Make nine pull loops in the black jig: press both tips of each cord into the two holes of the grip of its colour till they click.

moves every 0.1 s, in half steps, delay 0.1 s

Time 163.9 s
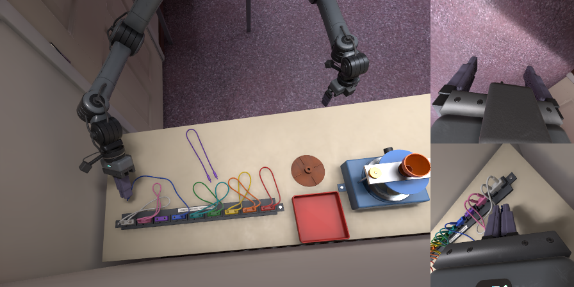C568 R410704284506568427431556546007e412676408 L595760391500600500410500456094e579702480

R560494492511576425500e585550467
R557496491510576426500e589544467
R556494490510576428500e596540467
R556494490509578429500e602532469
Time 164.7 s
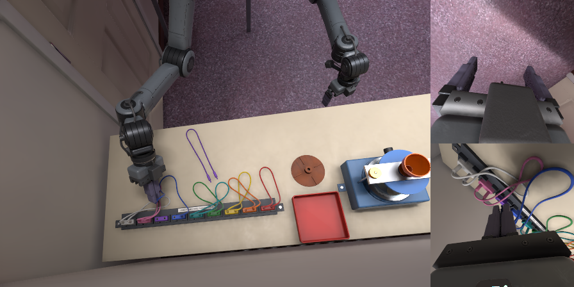C568 R435702280502574433576543549007e453690397 L595760391500600500410500456094e579702480

R546506479506572440500
R538514470503564448500
R525518466502550462500
R511520466503532476500
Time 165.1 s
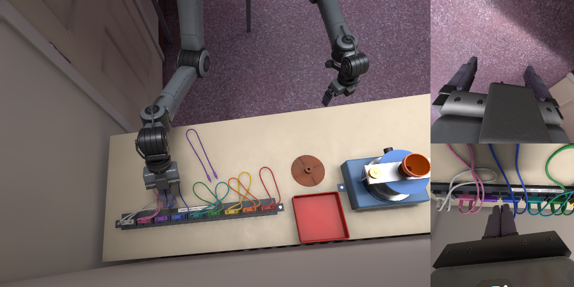C568 R443704275500576435599508510007e460690394 L595760391500600500410500456094e579702480

R503514476500516488500
R501508486500506496500
R500504496
hold
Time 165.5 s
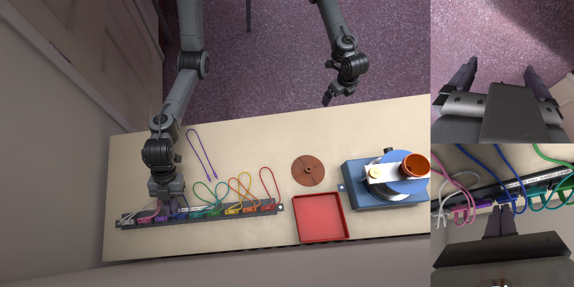C568 R444707271499577436600500499007e460688392 L595760391500600500410500456094e579702480

hold
R500502500
R500506500
R500510500
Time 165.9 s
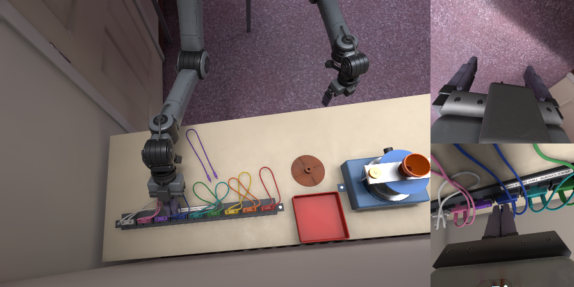C568 R444708271499577436600500499007e460688392 L595760391500600500410500456094e579702480

R500512500
R501514502
R500520504
R500524504
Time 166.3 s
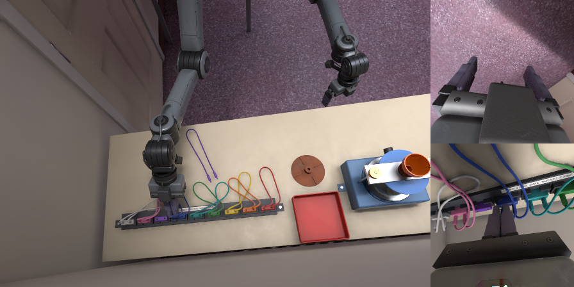C568 R444710271500576435600500499006e460689393 L595760391500600500410500456094e579702480

R501528506
hold
R502522508
hold
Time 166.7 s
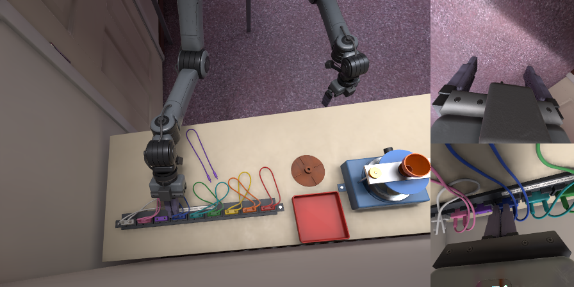C568 R444710271499575434600500499007e460689394 L595760390500600500410500456094e579702480

hold
R500514504
R499506503506500499510
R499506503504500500507
hold
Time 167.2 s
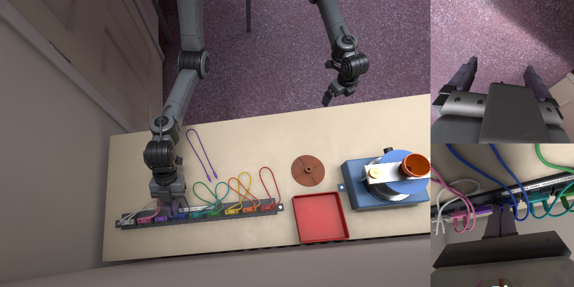C568 R444710271500576435600500499007e460689393 L595760391500600500410500456094e579702480

hold
hold
R500500500
R500498500
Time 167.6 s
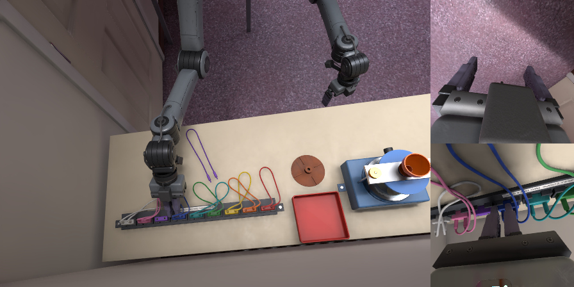C568 R444711271500576436600500499014e460689393 L595760391500600500410500456094e579702480

R500494504501498502500
R501490513500494504500
R503482526498482513500
R503478535497466524500
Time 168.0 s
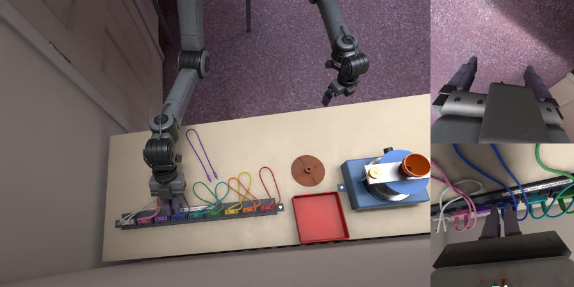C568 R444708275501576435599507509014e460690395 L595760391500600500410500456094e579702480

R505480538497444540500
R508482539495428553500
R510488538492420559500
R511494537490416560500
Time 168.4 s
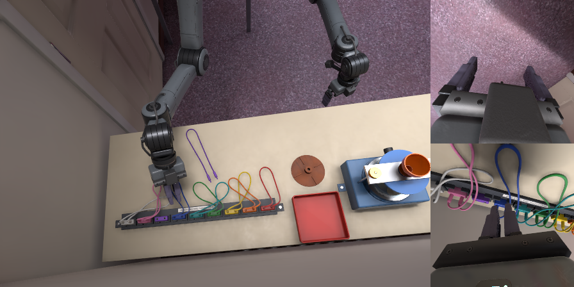C568 R446705283505574433577540550014e457693400 L595760391500600500410500456094e579702480

R512498534489416563500
R516500532486416565500
R517500532485416563500
R520500532485418563500e430492527
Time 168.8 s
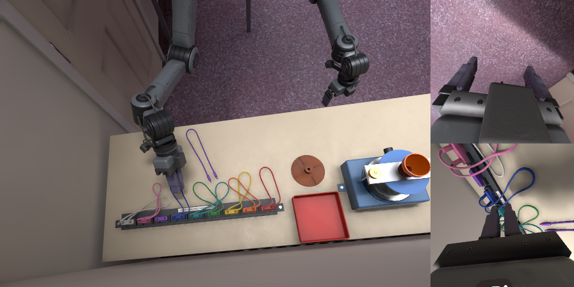C568 R449704291514571431498570572014e445693406 L595760391500600500410500456094e579702480

R524500530481420565500e431490531
R527500533478418564500e428486535
R528500535477420563500e428482535
R529500536476422564500e432478535
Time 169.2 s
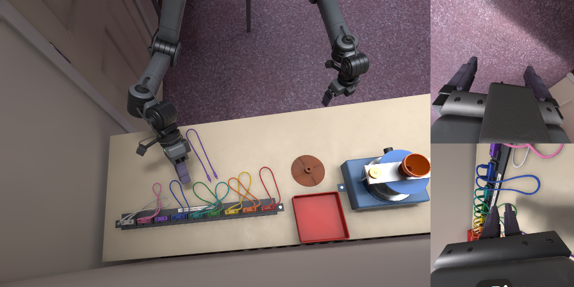C568 R455704298521568430429560537014e429690413 L595760391500600500410500456094e579702480

R530502538474422565500e438478537
R533504539473422563500e442476536
R532508542472426561500e449476540
R528512539471434555500
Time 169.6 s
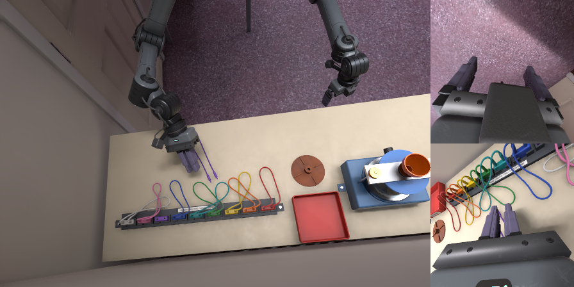C568 R462705307529566430404519478014e417685421 L595760391500600500410500456094e579702480

R522514531479450541500
R514510522485468527500
R508504510492484511500
R503500501497496504500
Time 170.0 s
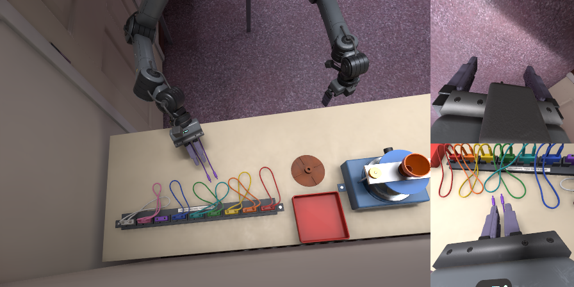C568 R465707311533564431409500458014e411682426 L595760391500600500410500456094e579702480

R499500498
hold
hold
hold
R505506488
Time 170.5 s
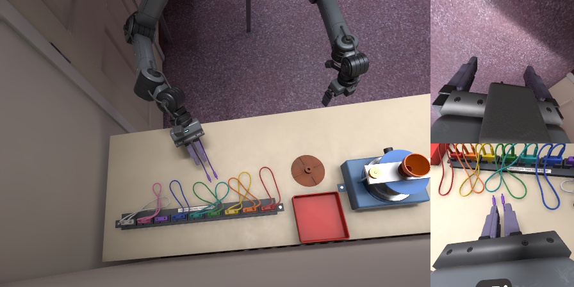C568 R465707311532564430409500458014e411682426 L595760391500600500410500456094e579702480

R512512475
R519520460500498500500
R521528452e526510460
R516530459
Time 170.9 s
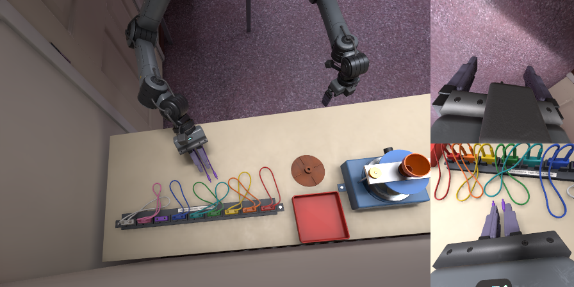C568 R468712303533565431410500457014e415683419 L595760391500600500410500456094e579702480

R511528478
R504520491
R499514498
R500506500
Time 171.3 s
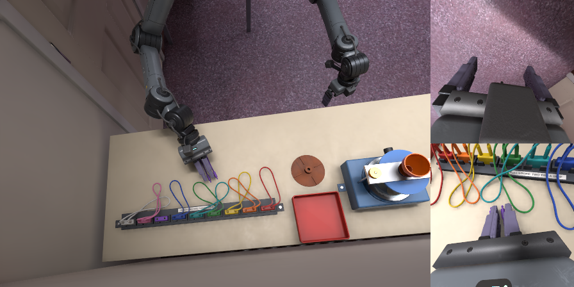C568 R470716300533564431410500457014e417684417 L595760391500600500410500456094e579702480

hold
hold
R500504500500500500486
hold
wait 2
